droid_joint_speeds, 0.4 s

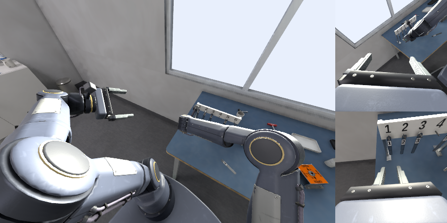R joints -42 64 20 82 87 -55 103, 500 230 112, 72 12 -68, 17 -99 0, 32. L joints 51 -30 -32 111 44 87 47, 197 430 355, 86 -21 -46, -42 -81 -42, 110. Torso joints 447. Base. Camera 32 54 682, 53 45 -72, 65 -76 0

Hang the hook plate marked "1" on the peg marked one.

[-0.01, -0.04, 0.01, 0.05, 0.01, -0.02, 0.02, 0.71, 0.00, 0.00, 0.00, 0.00, 0.00, 0.00, 0.00, 0.00, 0.000, 0.000, 0.000, 0.000]
